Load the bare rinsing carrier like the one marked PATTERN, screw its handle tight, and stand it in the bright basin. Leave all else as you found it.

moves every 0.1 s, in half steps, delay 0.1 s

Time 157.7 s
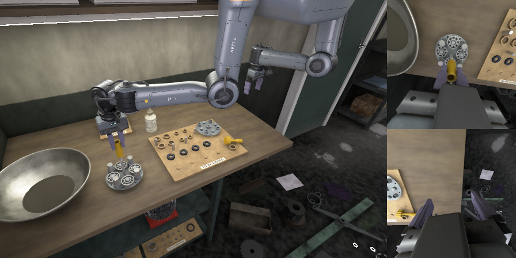C536 R590630526500600500576500565094e632565459 L437631396500600500586500551024e526567396

L500524500
L500524500
L500524500
L500524500
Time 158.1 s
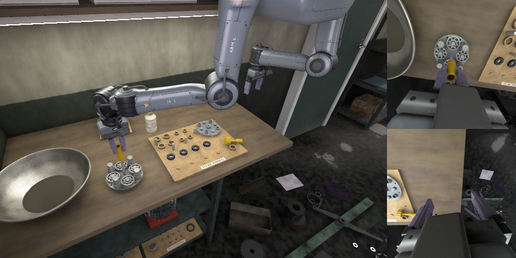C536 R590630526500600500576500565094e632565459 L437636396501600500586500551024e526567395

L500532500
L500544500
L500550500
L500552500e489498498
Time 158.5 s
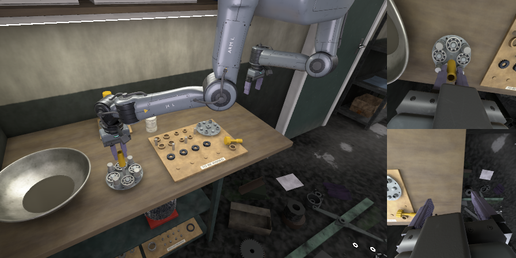C536 R590630526500600500576500565094e632565459 L437645396500600500586500551024e524567392

L500548500e489498500
L500542500e487500496
L499534499e489500495
L500524500e490498496
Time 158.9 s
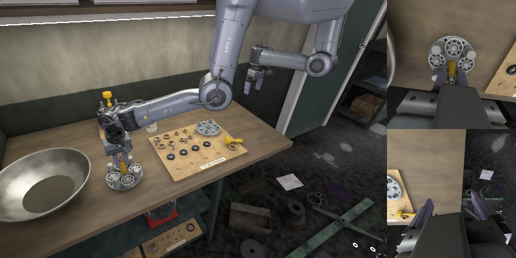C536 R590631526500600500576500565094e632565459 L437655396500600500586500551024e521567391

L500516500
hold
L500500500
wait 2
L500500500500500500511
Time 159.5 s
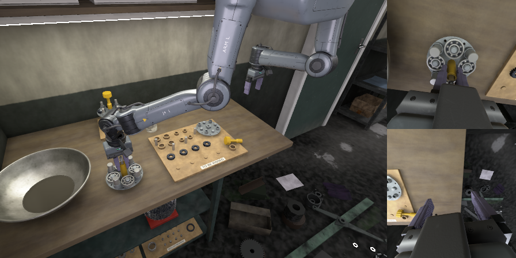C536 R590631526500600500576500565094e632565459 L437658396500600500586500551024e519567391

hold
hold
hold
hold
hold
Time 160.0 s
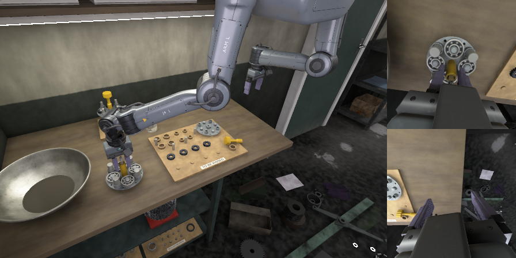C536 R590630526500600500576500565094e632565459 L437658396500600500586500551035e519567391

L500488500
L500470500
L500452500
L500436500
